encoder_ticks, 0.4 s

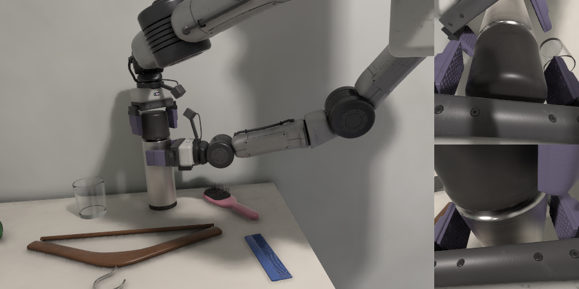R joints 34 -6 -38 47 10 11 6, 683 78 155, 84 55 0, 55 -84 0, 94. L joints 74 5 -79 42 73 -84 -154, 682 76 225, 0 0 -100, 16 99 0, 94. Torso joints 425. Camera -80 694 408, 64 -73 -24, -76 -65 -6
2435,1979,1619,2586,2158,2177,2120,94,2889,2110,1145,2521,2877,1092,296,94,425

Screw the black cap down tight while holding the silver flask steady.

2380,2014,1626,2699,2154,2128,2113,94,2904,2126,1151,2558,2882,1066,297,94,425
